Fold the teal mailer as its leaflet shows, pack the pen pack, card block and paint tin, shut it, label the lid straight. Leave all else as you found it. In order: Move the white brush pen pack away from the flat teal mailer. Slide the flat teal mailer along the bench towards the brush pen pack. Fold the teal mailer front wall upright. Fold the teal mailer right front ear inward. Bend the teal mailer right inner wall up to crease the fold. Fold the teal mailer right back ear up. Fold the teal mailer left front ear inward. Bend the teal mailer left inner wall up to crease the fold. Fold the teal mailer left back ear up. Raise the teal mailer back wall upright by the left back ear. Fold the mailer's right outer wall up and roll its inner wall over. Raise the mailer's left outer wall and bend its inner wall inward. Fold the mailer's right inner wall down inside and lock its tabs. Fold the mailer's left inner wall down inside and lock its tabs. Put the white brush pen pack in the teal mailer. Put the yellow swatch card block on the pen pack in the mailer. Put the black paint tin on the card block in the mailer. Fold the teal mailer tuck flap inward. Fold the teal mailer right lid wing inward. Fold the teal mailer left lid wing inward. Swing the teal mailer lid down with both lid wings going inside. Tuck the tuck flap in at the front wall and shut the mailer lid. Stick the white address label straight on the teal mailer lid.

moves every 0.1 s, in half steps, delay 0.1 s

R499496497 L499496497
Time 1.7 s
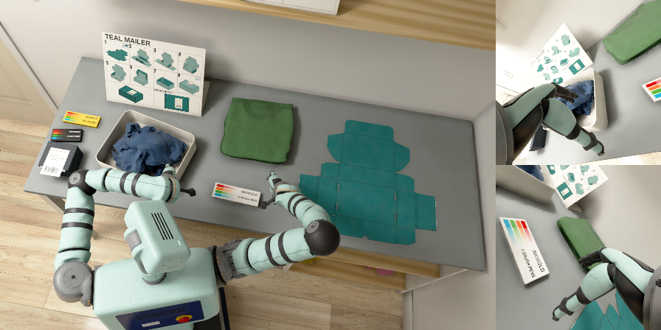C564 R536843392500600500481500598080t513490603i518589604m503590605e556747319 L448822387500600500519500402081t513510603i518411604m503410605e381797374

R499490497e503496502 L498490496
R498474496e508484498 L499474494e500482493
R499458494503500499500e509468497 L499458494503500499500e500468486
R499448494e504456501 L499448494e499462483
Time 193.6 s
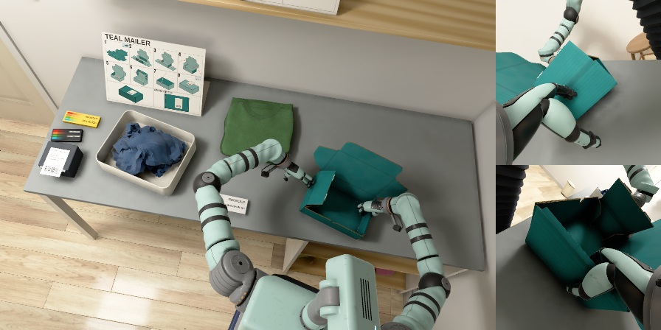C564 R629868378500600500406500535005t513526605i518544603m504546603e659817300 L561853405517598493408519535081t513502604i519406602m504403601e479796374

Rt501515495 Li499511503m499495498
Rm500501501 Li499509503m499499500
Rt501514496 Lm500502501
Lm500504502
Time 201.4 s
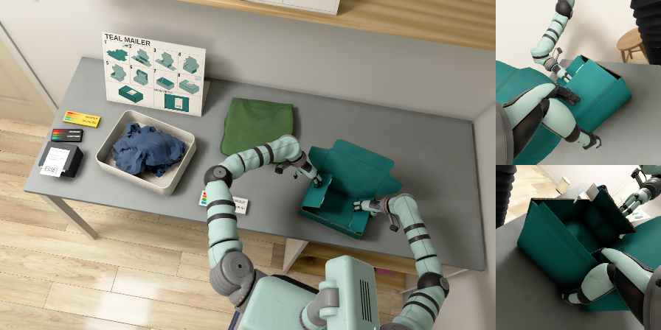C564 R628869379499600500408499540041t514513605i517568605m503567605e659817301 L570847403506600497409506541070t513502604i518421606m504420605e488789377

L522530500493500486500i500498500
L517530499496500488500m500497500
L510520499497500493500
L503508499i500501500m500498500
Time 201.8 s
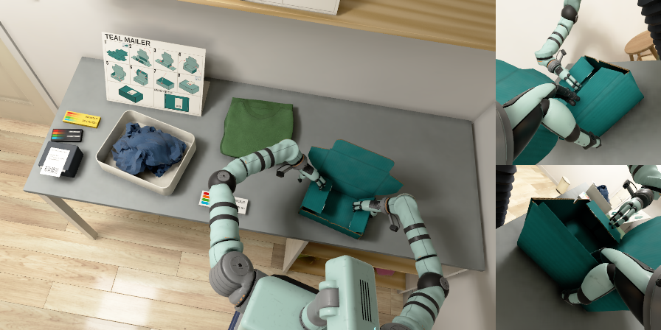C564 R628869379499600500408499540041t514513605i517568605m503567605e659817301 L575853402516598493410517540071t513502604i518418605m504419605e491797376

Rt499503500m501493498
hold
hold
Rt499502500i500489499m500495499 L496500502m499500501
Rt500501500i500496500m500498500 L492500505m499501501
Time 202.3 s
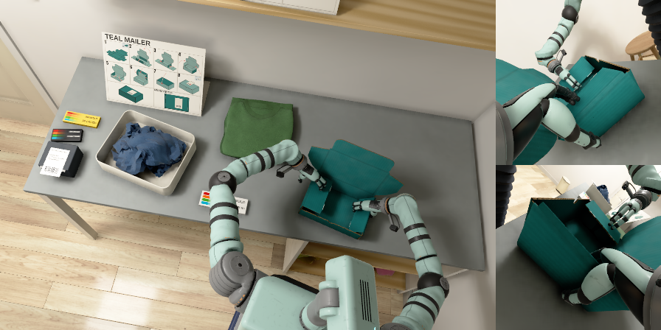C564 R628869379499600500408499540041t513513605i517568605m504567604e659817301 L575853402516598493410518540072t513502604i518419605m504418605e491798376

R502514497t500499500i500501500m500501500 L488502504e495512497
Rt500498500m500501500 L484506506e493516496
R502512497499500497500t500497500i500499500m500501500 L484508506m500503500e495512497
Rt500497500i500500501m500502500 L484508506
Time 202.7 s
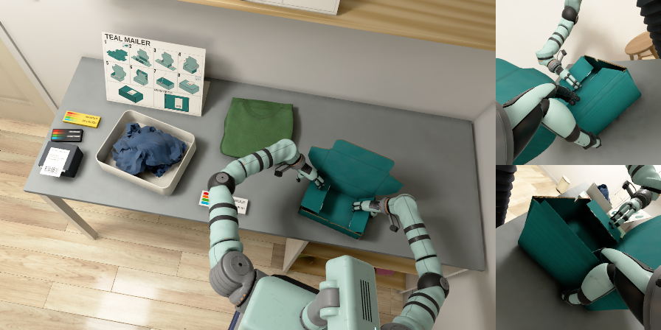C564 R628870379499600500409499540045t513512605i517572605m504568604e659817301 L573854403516598492410518540072t513502604i518419605m503417605e490799376

Rt500497500m500503500 L486508507i500501500m500503500
Rt501497500 L487510506
Rm500502500 L487510506m500507500
L488510504i500505501m500509501
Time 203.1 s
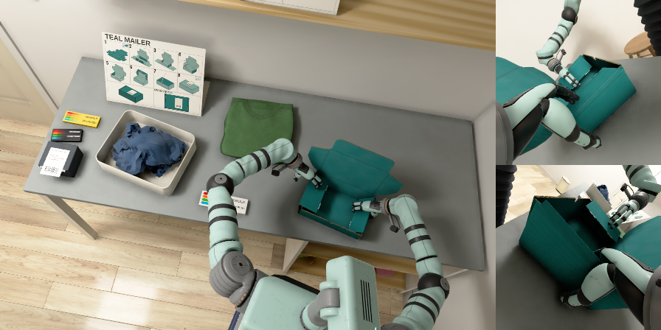C564 R629870379499600501409499540050t513509605i517573605m504571604e659817301 L571854404517598492410519540075t513502604i518416605m503414605e489801375

Li500507501m500511501
Rm500499500 L491508503i500508502m500513501
Rt499500500m500500501 Li500509502m501514501
Rt499505500i500496501m500499501 Lm501516501
Rt499508499i500494500m500498500 Li500510502m501517501
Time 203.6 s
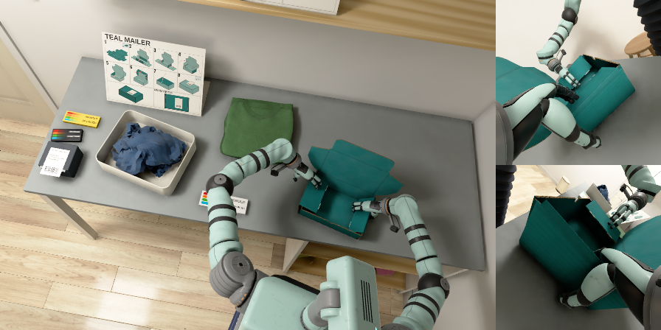C564 R629870379499600501409499540052t514508605i517573605m504572604e659817301 L571855404517598492410519540076t513502604i518415604m503412604e489801375

Rt500507499 L496498499i500511502m501518501
Rt501501500i500495500m500499500 L499488494502500504500m501518500
Rt500497500i500497500 L496484495i499509501m500515500
Rm500500501 L493486500i499504500
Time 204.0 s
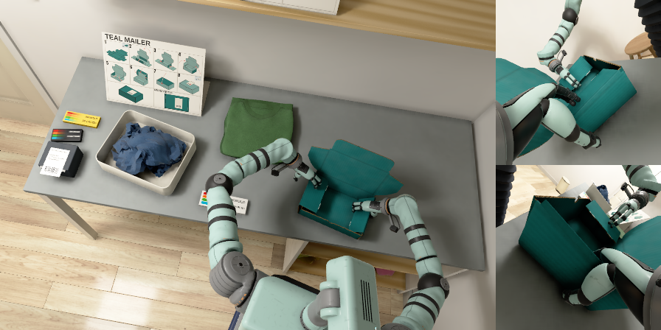C564 R628870379498600501409498540044t513514604i517572605m504571604e659818301 L571853404517598493410519540067t513502604i518423606m504422605e488800375

Rt500497501i500499501m500501501 L489492502i500499500m500504500
L485496505i500494499m500499500
Rt501498500 L484502506i501493499m500496500
Ri500499500 L487506506m500494500
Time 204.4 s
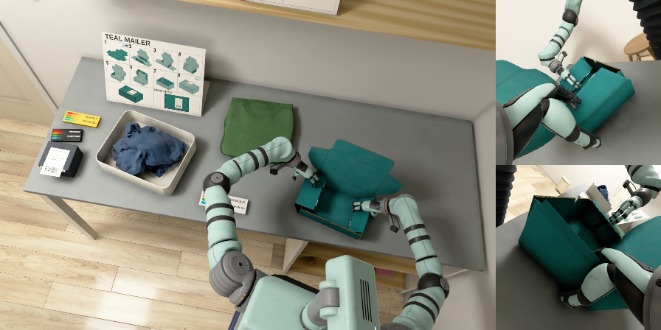C564 R629870379499600501409498540049t513509605i517572605m504571605e659818301 L569851404516598493410518540062t513502604i517424606m503431605e486799375

L490512505m500493501
L491514503i500499500m500493501
L491516503m500494501
Rt499500500 L491518503m500496501
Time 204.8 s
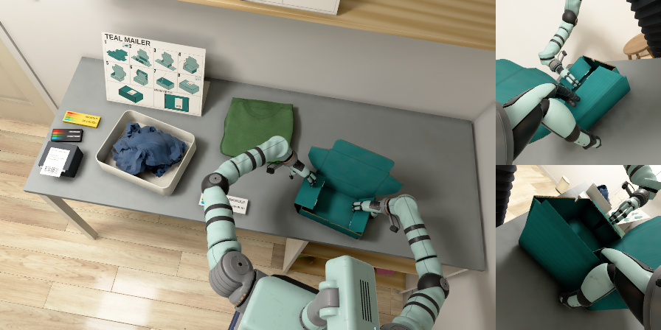C564 R629870379499600501409499540050t514508604i517572605m504571605e659817301 L566852406517598493410518540069t513502604i518419605m504422604e485799375

L489516502
L488516504m500502502
L490516505m500505502
Rt500499500 L491516503i500504500m500507502
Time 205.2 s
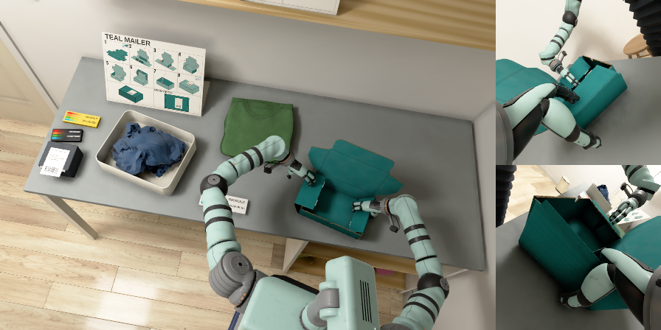C564 R629870379499600501409499540051t513508604i517572605m504571605e659817301 L564853406518598493411520540075t513502604i518417605m504413604e484800374

Lm500509502
Li500505501m500511503
L497516501m500512503
Ri500499500 Lm499513502
Rt500501500 L498516499i500504501m499515502
Rt501501500 L505514496i500505501m499516502
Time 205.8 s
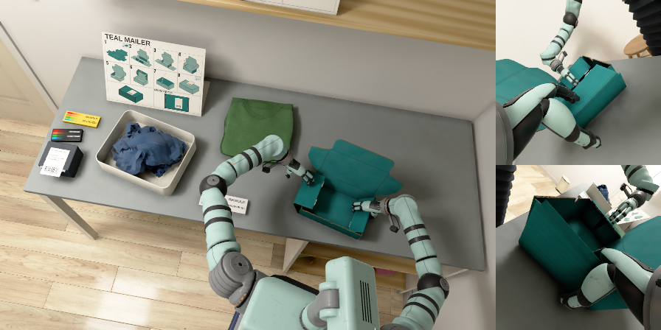C564 R629870379499600501409499541052t513507604i517572605m504571605e659817301 L563853407519598492411521540075t513502604i518418605m504412605e484801374

L510512495i500504501m500517502
L514512493m500516501
L515512491m500514501
L515514491i500499499m500512500
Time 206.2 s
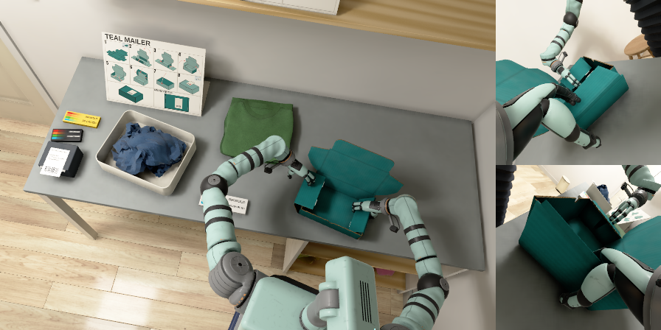C564 R629870379499600501409499541051t514508604i517572605m504571604e659817301 L566852406519598492411520540069t513502604i518423606m504419606e485801374

Rm500501501 L517516492i500498499
Rt499500500 L517516492i500497499m500506501e517498504
L515518491i500497500m499503502e517498504
L514516493m499501502
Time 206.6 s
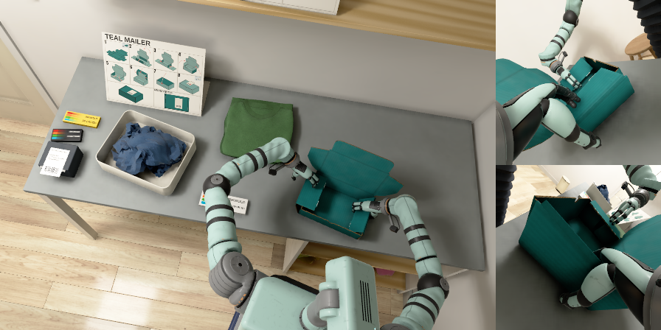C564 R629870379499600501409499540051t514508604i517572605m504571604e659818301 L569853404518598493411520540066t513502604i518421605m504427604e487800375

L512516493m499499503
L508514495m500499502
Lm500500502
Lm500501501
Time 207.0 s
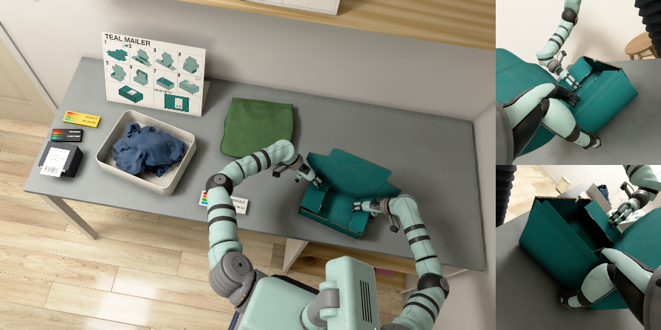C564 R629870379499600501409499540051t513508604i517572605m504571604e659817301 L572854403518598493411519540070t513502604i518419605m503422606e489801375

hold
Lm500502500
L497504501
L497494498
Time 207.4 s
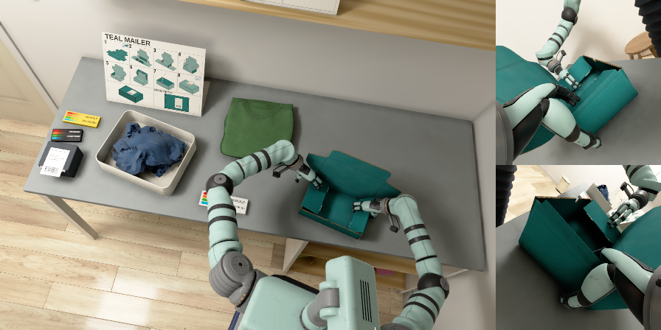C564 R629870379499600501409499540051t513508604i517572605m504571604e659817301 L572854403517598493410519540071t513502604i518419605m503419606e489801375

L494486498m500502500
L487484501
L480488506
L472492510m501500500
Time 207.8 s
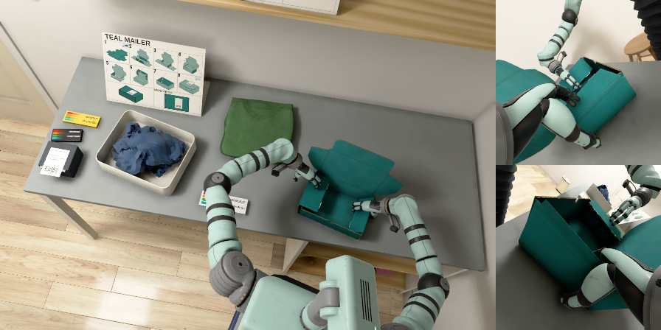C564 R629870379499600501408499540051t513508604i517572605m504571604e659817301 L570851403516598493410518540070t513502604i518419605m503421606e487799375

L470498514m501499499
L470504514
L471506512
L477508509m500499500
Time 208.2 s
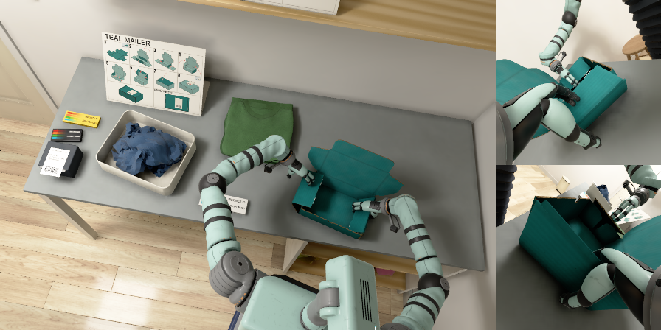C564 R629870379499600501409499540051t513508604i517572605m504571604e659817301 L563851406516598493410518540070t513502604i518419605m504420605e483798375

L481510507
L491512503
L497514501e507518497
L501512498
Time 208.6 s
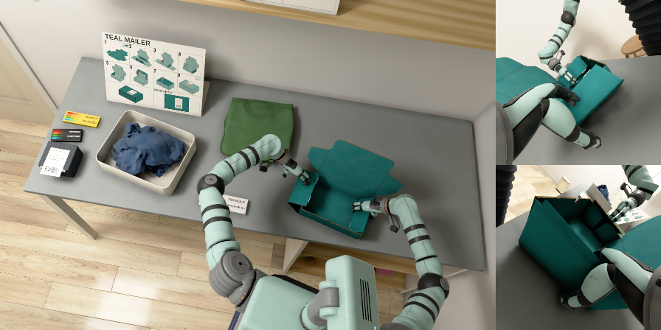C564 R629870379499600501409499540051t513508604i517572605m504571604e659817301 L560854408516598493410518540071t513502604i518419605m504419605e482800374

L504512498
L513510494m500500501
L521508490
L525508488
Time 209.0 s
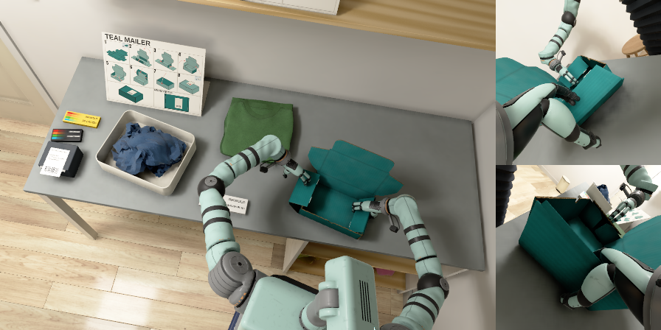C564 R628870379499600501409499540051t513508604i517572605m504571604e659817301 L561854407518598493410519540071t513502604i518419605m504419604e482802374

L525508488m500500502
L525510488
L524510489
L521512490i500501500m499501502
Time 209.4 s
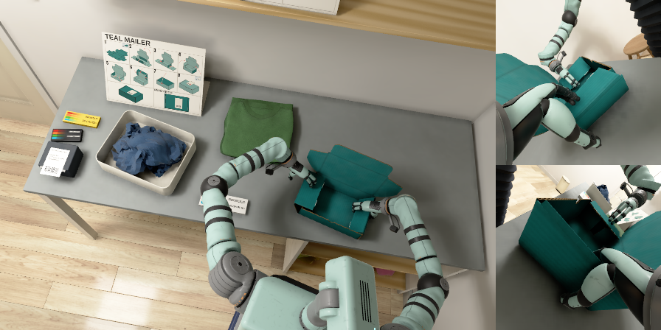C564 R629870379499600501409499540051t513508604i517572605m504571604e659817301 L567853405518598493411519540072t513502604i518419605m504418605e485802374

L518512490m499501502
L512510493
hold
L504510498
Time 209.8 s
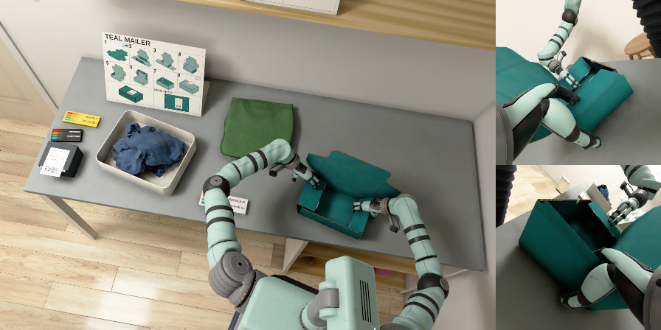C564 R629870379499600501409499540051t513508604i517572605m504571604e659817301 L569853404518598493410519540071t513502604i518420605m503418605e486802374

Lm499501502
hold
R501506498 Lm499502502
R500496500 L505512496m500502501
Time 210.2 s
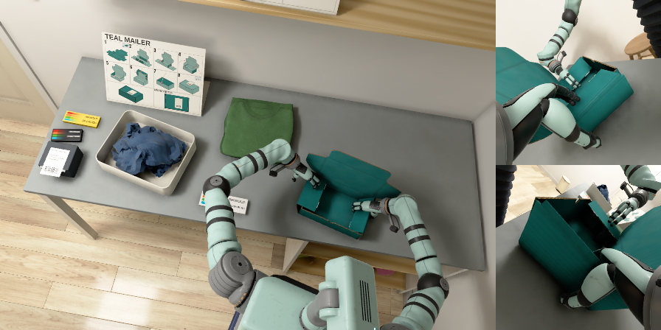C564 R629870379499600501409499540051t513508604i517572605m504571604e659817301 L570853404518598493411519540071t513502604i518420605m503418606e487803374

R499482502 L506512494m500503501
R498468503 L507512493
R498464503 L507512493i500499500
R497474501t501500500
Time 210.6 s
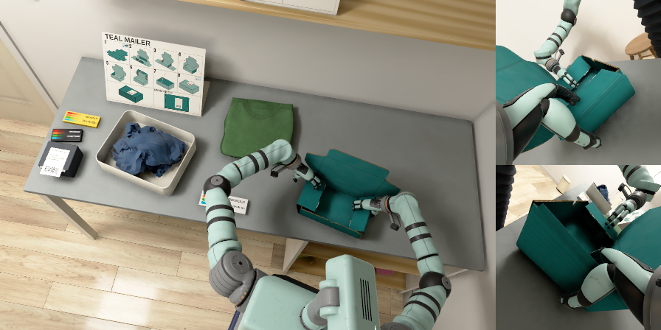C564 R628866380500600500409500540053t513508604i517573605m504573606e660816301 L571854403518598493411520540071t513502604i518420605m503418605e487803374

R497486501t501501500
Rt501502500i500497500m500498499
Rt501503500
hold
Rt500501501
R501498498i500498500m500499500
R501504498t500499500i500499500 L502514497
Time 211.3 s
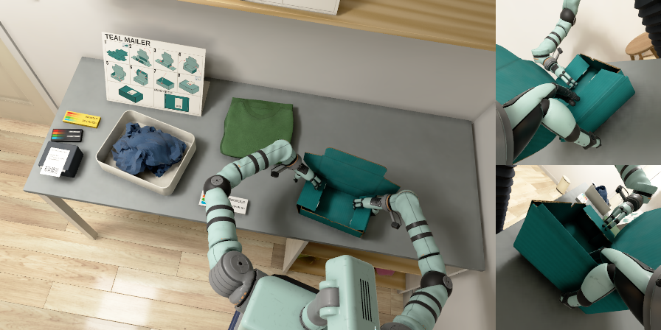C564 R628864380500600500408500540051t514509604i518573605m504573605e660814302 L571853403519598493411520540071t513502604i518419605m503419605e487803374

R501512498i500501500m500501500
R496516499t500499499i500501500m500501500 L503512495
R492514502t500499500i500502500m500502500 L503512495
R493504503t500498500i500502500m500503500 Lm501502501
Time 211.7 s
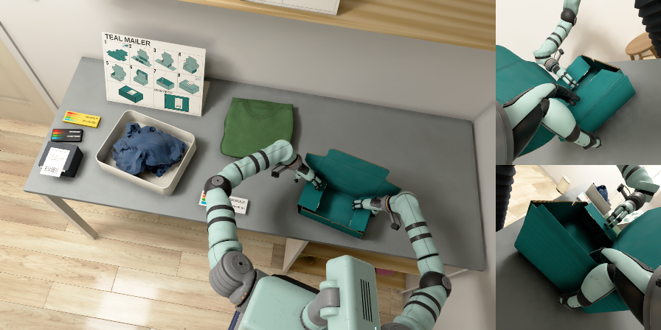C564 R628867380500600500408500540055t514507604i518575605m504574605e659816302 L572854403518598493411520540071t513502604i518419605m503419605e487803374

R491494503t500494500i500505500m500506500 L499510497
R491476503t500491500i500508500m500507500
R493460503t500492500i500506500m500504500
R497462501t499494500i500502500 Li500501500
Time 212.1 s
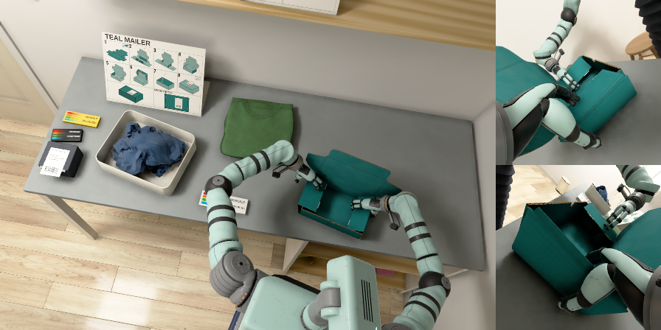C564 R627865380499600500408499540067t513500604i518581605m504579605e659816302 L572854402518598493410519540071t513502604i518419605m503419605e488803374

R499470497t499499500i500499500
R501482498t499502501i500498501
R501492498t500504501i500498501 Lm500504502
Rt500504501
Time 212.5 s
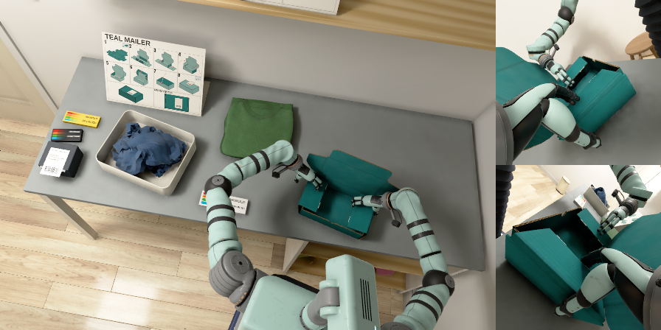C564 R627859381500600500408500540075t513494604i518583605m504582605e661812302 L572854403518598493410519540072t513502604i518418605m504417605e488803374

Rt500505501i500495501 Li500502500m500505502
Rt500505501m500498500
R501496498t500501500i500499500m500499500
R504496498t500499500i500501500m500501500
R505494496500498500500t500498500i500502500m500502500 Lm501505501
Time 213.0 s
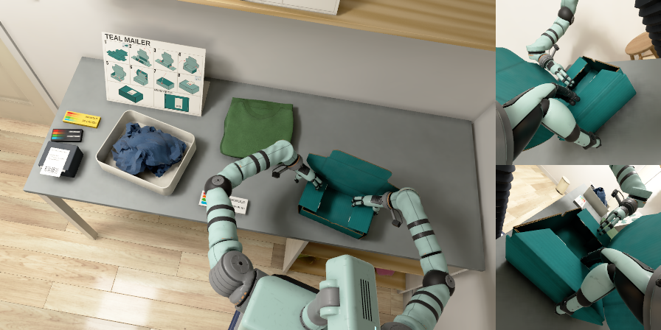C564 R627859380500600500409500540075t513495604i518584605m504582605e661812302 L572854403518598493410519540071t513502604i518420605m503418606e488803374

R505494496t500497500i500502500m500502500 Lm501506501
R504492498t500497500i500502500m500502500 Li500500501
R501484498t500495499i500504499m500506500
R498458496500502500500t500489495i500510495m500513496
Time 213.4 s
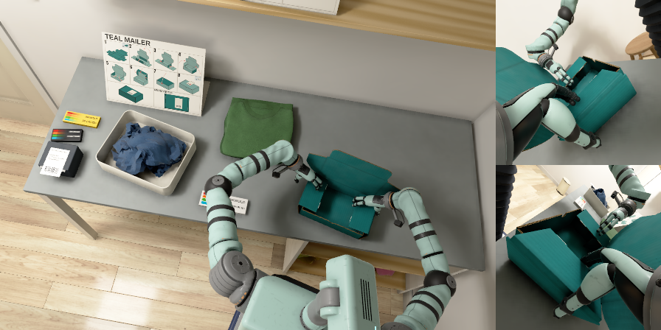C564 R628858380500600500408500540080t513491604i518588605m503585605e662812302 L572854403518598493410519540071t513502604i518419606m503418605e488803374

R494432491500506500500t500491496i500508496m500510497
R482432484502516504500t500495497i500505497 Lm500506500
R469446478504524505500m500501499
R461470472506530506500 Lm500507500
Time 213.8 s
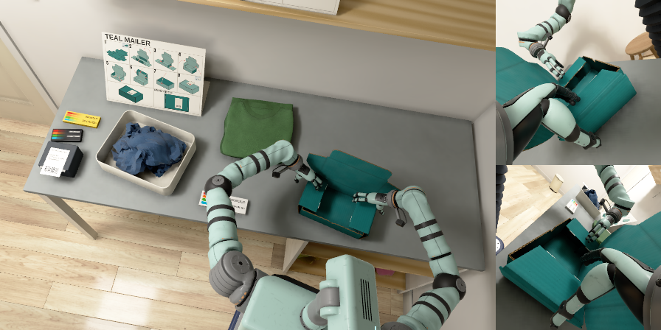C564 R625845378499600501412498548080t512482600i518596601m503596602e666807299 L572854403518598493410519540071t513502604i518419606m503418605e488803374

R455490471508534510500 Li500500499m501507501
R450500470510534511500t500501500
R450502470508534510500i500499500
R450502470508534510500
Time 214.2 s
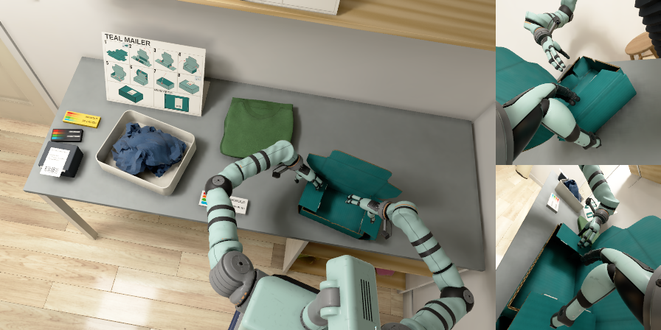C564 R615843371494599509428490568080t513483600i518596600m503596602e671808291 L572854402518598493410519540071t513502604i518419605m503418605e488803374

R450504470508534510500
R456516476508532510500
R464530486507530507500 Lm501508501
R478546497504526505500
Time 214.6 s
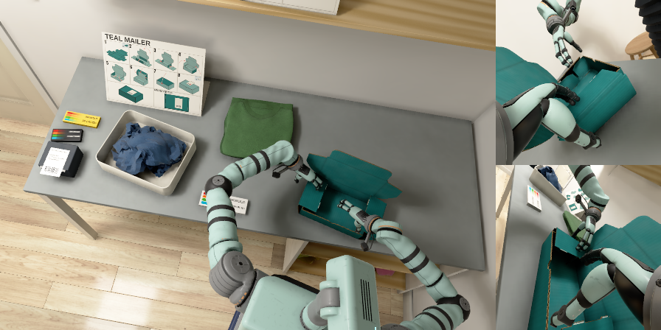C564 R605846366490598516448481584080t513483600i518595600m503596602e670815286 L572854402518598493410519540071t513502604i518419605m503418605e488803374

R490554505502520501500
R497536505500510500500
hold
Li500500501
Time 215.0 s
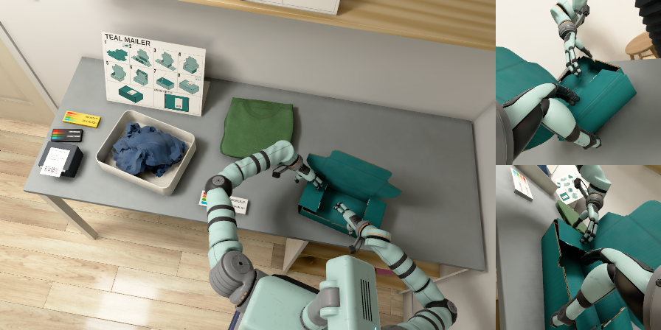C564 R603855367491598518459479589080t513483600i518595600m503596602e665825283 L572854403518598493410519540071t513502604i518419605m504418605e488803374

Lm501509502
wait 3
R499498502
hold
hold
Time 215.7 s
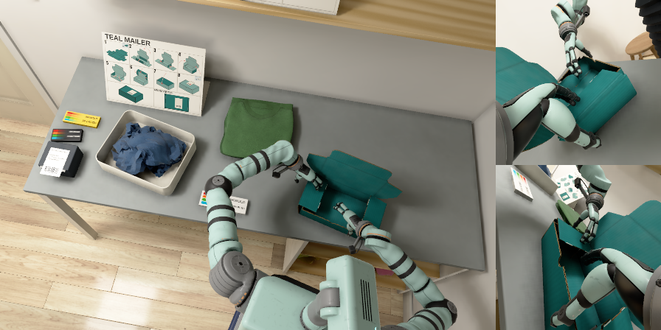C564 R603855367491598519459479589080t513483600i518595600m503596602e665825283 L572854403518598493410519540071t513502604i518419606m504419606e488803374

R500498500 Li500500499m500509500
hold
R501498503
R503498509
R504496512
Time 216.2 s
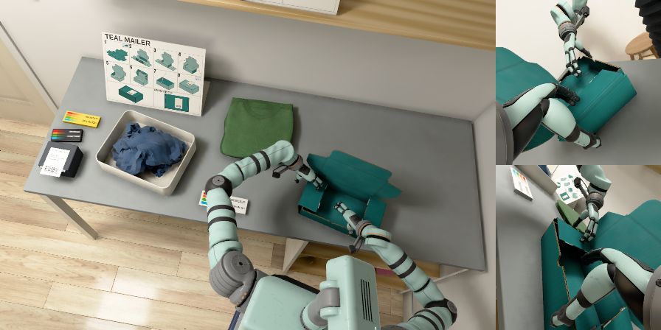C564 R603855367491598519459479589080t513483600i518595600m503596602e665825284 L572854402518598493410519540071t513502604i518419605m503419605e488803374

R504496512
R503498509 Lm501508501
hold
R499498502
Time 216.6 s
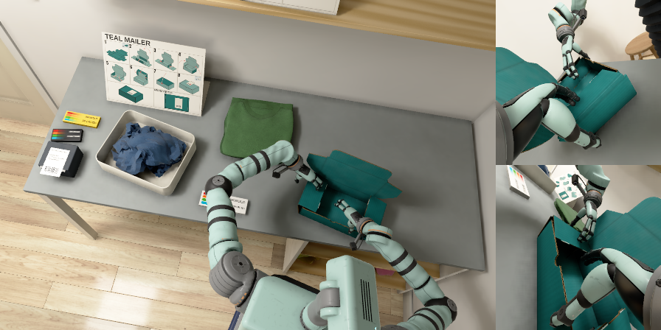C564 R604855370491598518459479589080t513483600i518595600m503596602e665824285 L572854402518598493410519540071t513502604i518419605m503419605e488803374

hold
hold
R499498502t499501500
R501498503
L493508500
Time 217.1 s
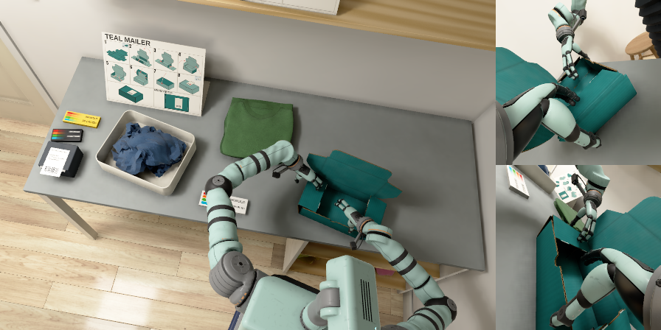C564 R604855370491598519459479589080t513483600i518595600m503596602e665824285 L572854402518598493410519540071t513502604i518419605m503419605e488803374

Rt499501500 L489508502
L486510503
L486510503
Rt498501500 L486510503
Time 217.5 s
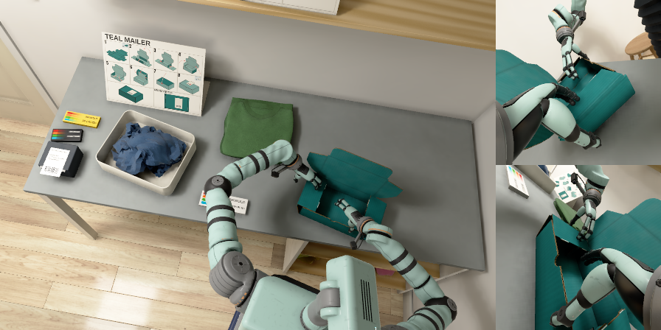C564 R605855370491598519459479589080t513483600i518595600m503596602e665824285 L571854403518598493411520540072t513502604i518419605m503418605e487803374

L489512502m501510501
Lm501511501
L494512498i500501501m501513501
hold
Lm501514501
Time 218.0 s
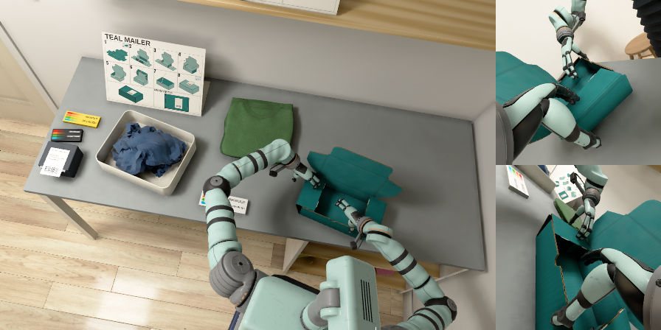C564 R605855370491598519459479589080t513484600i518595600m503596602e665824285 L570854404518598493411520540073t513502604i518418605m504416605e486803374

hold
Lm501515501
R498498499 Li500502500m501516501
R494496491
R491492485 Lm501517501
R494486484t500500501
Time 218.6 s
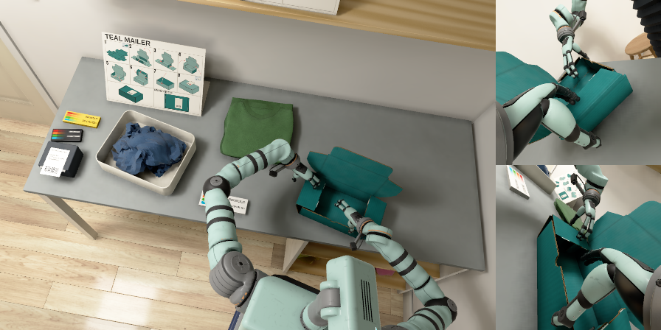C564 R604855369491598519459479589080t512484600i518595600m503596602e665824285 L570854404519598493411520540072t513502604i518419605m504416605e486803374

R496482488t501499500 Lm501517500
R497486493 Lm501518500
hold
hold
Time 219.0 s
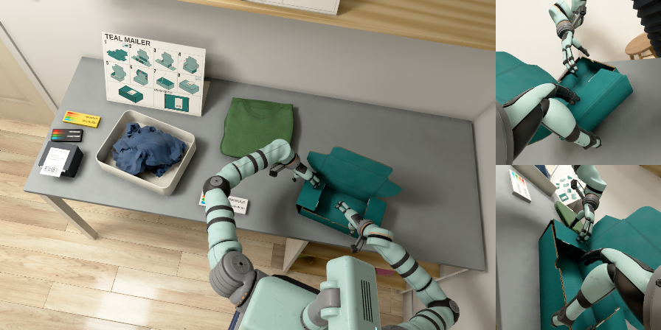C564 R604852367491598519459479589080t513484600i518595600m503596602e666823284 L570854404519598493411520540072t513502604i518419605m504417605e486803374

Lm500518500
hold
Lm501519499
hold
R496498502
Lm501519500
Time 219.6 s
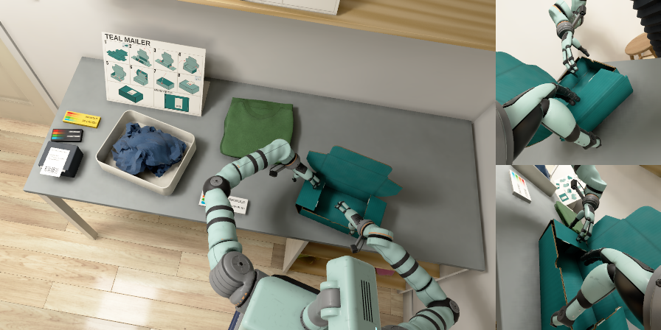C564 R604852367491598519459479589080t513483600i518595600m503596602e666823284 L570854404519598493411520540071t513502604i518420605m504419605e486803374

Li500499500
hold
L493514500
R504480498500496500500t500505503i500497502m500495503 L494514498
R513452494498490499500t500510505i500492505m500489504 L497514498
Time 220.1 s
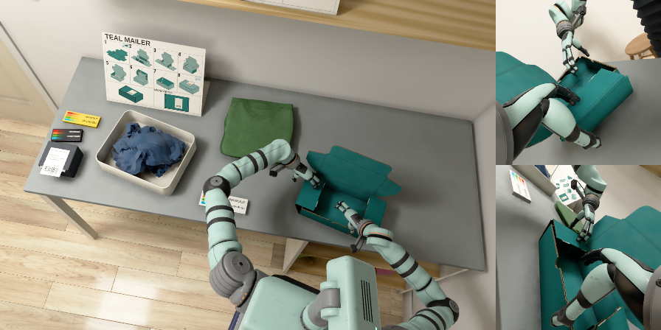C564 R603852367491598518459479589080t513483600i518595601m503596602e666823284 L570854404519598493411520540071t513502604i518420605m504419605e486803374

R529446495498480496500t500510504i500491504m500488503 L498514499i500499500
R551462502496472495500t500511502i500489503m500490501 L499514497
R566478509493468493500t500503501i500499500m500501500
R572488511491468492500t500512502i500494502m500499500 Lm500516500
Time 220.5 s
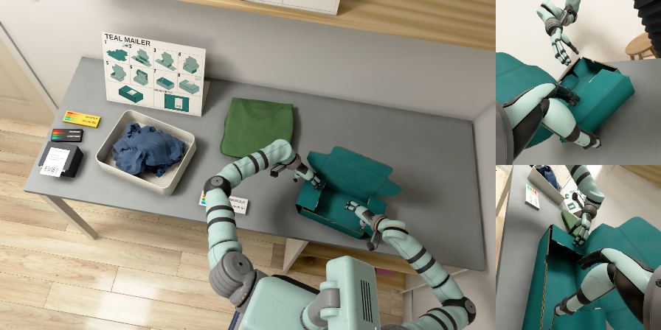C564 R612843367491599515444483581075t513496604i518584605m503583605e673812284 L571853403519598493411520540070t513502604i518419605m504421605e487803374

R573492512493468493500t500496499i500497500m500497500 Li500501500
R572494514493466493500t500501499m500496500 Lm500514501
R571492513491466492500t500505500i500496500
R569492511491468492500t501520501i500489501m500494500 Lm500513501
